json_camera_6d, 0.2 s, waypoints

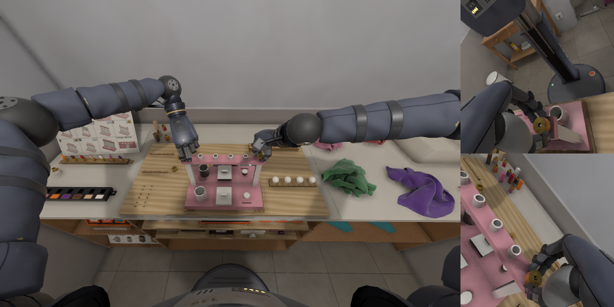R 108 9 547, 0 67 74, -39 -68 61, 16, tips 16 32 124, 24 62 125, 6 64 125, -10 41 64, -21 39 57. L -161 6 549, 0 67 74, -40 -68 61, 18, tips 15 -29 124, 24 -62 125, 6 -63 125, -10 -40 66, -21 -39 59. Base. Head 0 48. Camera 1455, 0 -67 -74
{"right": {"position": [0.108, 0.009, 0.547], "rotation": [-0.920, 0.291, -0.264, -0.393, -0.685, 0.614], "gripper": 0.016, "thumb": [0.016, 0.032, 0.124], "index": [0.024, 0.062, 0.125], "middle": [0.006, 0.064, 0.125], "ring": [-0.010, 0.041, 0.064], "little": [-0.021, 0.039, 0.057]}, "left": {"position": [-0.161, 0.006, 0.549], "rotation": [-0.918, 0.293, -0.267, -0.397, -0.683, 0.613], "gripper": 0.018, "thumb": [0.015, -0.029, 0.124], "index": [0.024, -0.062, 0.125], "middle": [0.006, -0.063, 0.125], "ring": [-0.010, -0.040, 0.066], "little": [-0.021, -0.039, 0.059]}, "base": [0.000, 0.000, 0.000], "head": [0.001, 0.837]}

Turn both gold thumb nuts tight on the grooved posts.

{"right": {"position": [0.108, 0.009, 0.547], "rotation": [-0.984, 0.130, -0.118, -0.176, -0.733, 0.658], "gripper": 0.000, "thumb": [0.018, 0.055, 0.115], "index": [0.022, 0.050, 0.121], "middle": [0.006, 0.050, 0.119], "ring": [-0.010, 0.041, 0.061], "little": [-0.020, 0.040, 0.055]}, "left": {"position": [-0.161, 0.006, 0.550], "rotation": [-0.985, 0.126, -0.116, -0.172, -0.733, 0.658], "gripper": 0.001, "thumb": [0.018, -0.059, 0.112], "index": [0.021, -0.046, 0.119], "middle": [0.005, -0.049, 0.119], "ring": [-0.010, -0.040, 0.063], "little": [-0.021, -0.039, 0.057]}, "base": [0.000, 0.000, 0.000], "head": [0.001, 0.837]}
